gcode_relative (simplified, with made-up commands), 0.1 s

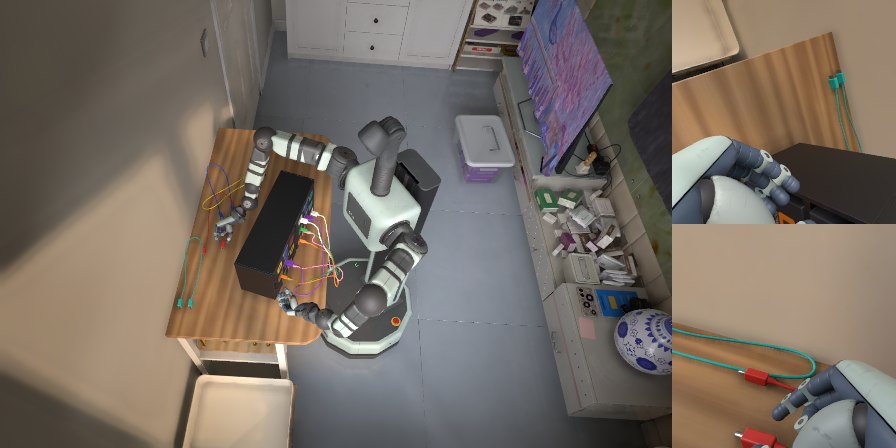R 549 -343 29, 40 50 -77, 77 -64 0, 14, tips 13 21 104, 13 58 106, 6 37 62, -8 34 55. L 468 62 187, 3 -100 8, -50 5 87, 24, tips 12 -21 104, 18 -58 106, 3 -57 105, -10 -58 102. Base. Camera 724 689 1658, -32 -45 -83, -85 52 5

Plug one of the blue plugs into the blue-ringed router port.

T1 G91 G1 X0.1 Y0.2 Z-3.9 A0.0 B0.0 C0.0 S14.3
T2 G91 G1 X0.0 Y0.0 Z0.0 A0.0 B0.0 C0.0 S23.5
